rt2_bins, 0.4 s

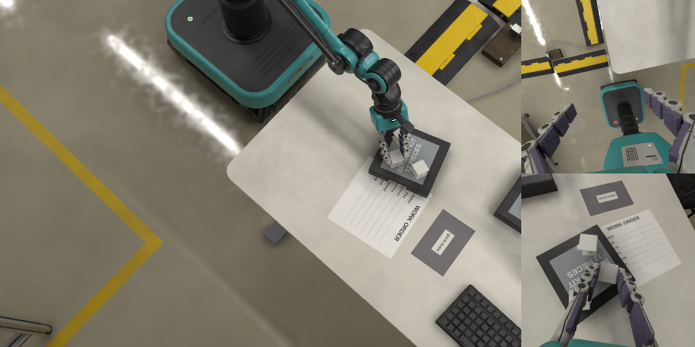R 847 -220 85, 44 -23 -87, -47 -88 0, 32. L 517 72 247, 0 0 -100, 0 -100 0, 116. Camera 1088 -754 1779, -26 15 -95, 73 68 -10

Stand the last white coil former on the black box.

0 128 128 126 128 128 128 139 128 128 128 128 128 128 0
